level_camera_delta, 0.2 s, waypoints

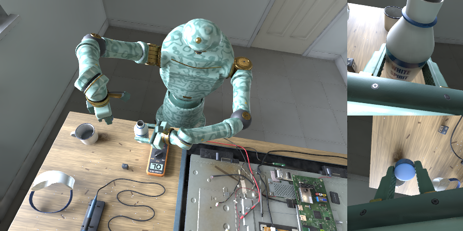R -207 616 346, -2 100 2, 35 2 -94, 32. L -87 721 335, -88 38 27, 30 1 95, 57. Camera 878, 7 86 51, 100 -8 0

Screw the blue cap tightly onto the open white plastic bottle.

R530490500501482499492 L500500500499500500491
